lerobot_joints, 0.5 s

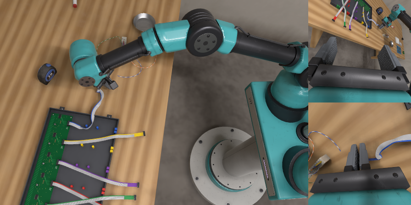R joints -3 66 51 -11 86 49, 751 -226 40, -37 11 -92, 60 78 -15, 5. L joints 21 0 127 81 33 88, 460 313 271, 77 -47 -44, -22 -83 52, 94. Camera 712 246 1010, -13 -37 -92, -99 8 10
{"right_j1.pos": -3.0, "right_j2.pos": 65.8, "right_j3.pos": 50.9, "right_j4.pos": -10.9, "right_j5.pos": 86.2, "right_j6.pos": 49.0, "right_grip.pos": 5, "left_j1.pos": 20.7, "left_j2.pos": 0.3, "left_j3.pos": 127.0, "left_j4.pos": 81.2, "left_j5.pos": 33.5, "left_j6.pos": 87.8, "left_grip.pos": 100}

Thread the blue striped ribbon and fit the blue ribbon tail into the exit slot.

{"right_j1.pos": -5.3, "right_j2.pos": 63.9, "right_j3.pos": 54.5, "right_j4.pos": -1.2, "right_j5.pos": 83.0, "right_j6.pos": 68.8, "right_grip.pos": 4, "left_j1.pos": 20.7, "left_j2.pos": 0.3, "left_j3.pos": 127.0, "left_j4.pos": 81.2, "left_j5.pos": 33.5, "left_j6.pos": 87.8, "left_grip.pos": 100}
